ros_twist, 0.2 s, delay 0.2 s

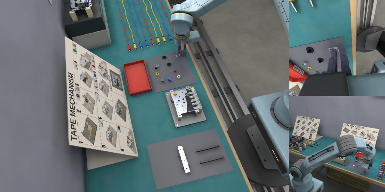R 410 -385 31, 0 0 -100, -100 -1 0, 8. Camera 622 276 791, 0 -52 -85, -97 19 -12

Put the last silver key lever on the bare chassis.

twist: {linear: {x: -0.002, y: 0.000, z: -0.025}, angular: {x: 0.00, y: 0.00, z: 0.00}}
gripper: {position: 0.009}
